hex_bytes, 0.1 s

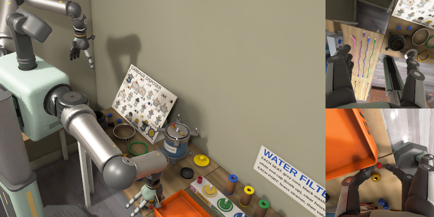R 34 1178 839, 0 100 1, -92 1 -39, 25, tips 0 -22 145, 23 97 134, 0 21 147, -23 103 129. L -378 853 1516, 0 100 -1, 76 0 -65, 126, tips 0 76 145, 23 -74 147, 0 -74 147, -23 -74 147. Base. Camera 1201, 4 60 80, 100 -7 0

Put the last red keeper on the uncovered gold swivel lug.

80180580B800800800CC2800800800800800800800800800800800800800800800800800800000800800800800800800800800800800800800800800800
